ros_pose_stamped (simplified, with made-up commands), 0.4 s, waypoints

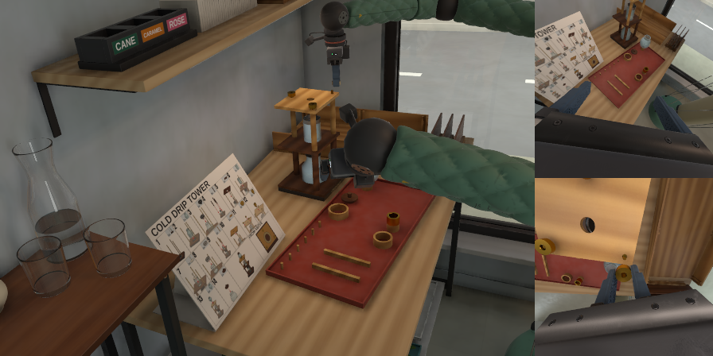R 858 -246 365, -1 0 -100, 3 -100 0, 25. L 760 487 431, 17 -75 -64, -97 -22 0, 110. Camera 710 1385 927, 21 -85 -49, -98 -20 -9
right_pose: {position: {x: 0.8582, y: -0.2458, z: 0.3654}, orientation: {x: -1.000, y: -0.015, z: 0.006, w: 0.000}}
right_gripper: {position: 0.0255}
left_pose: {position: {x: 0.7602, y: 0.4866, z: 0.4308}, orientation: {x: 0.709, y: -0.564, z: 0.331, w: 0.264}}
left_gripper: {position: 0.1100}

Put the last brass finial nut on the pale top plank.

right_pose: {position: {x: 0.8730, y: -0.2518, z: 0.3600}, orientation: {x: -0.999, y: -0.047, z: 0.002, w: -0.001}}
right_gripper: {position: 0.0153}
left_pose: {position: {x: 0.7601, y: 0.4858, z: 0.4312}, orientation: {x: 0.708, y: -0.564, z: 0.330, w: 0.267}}
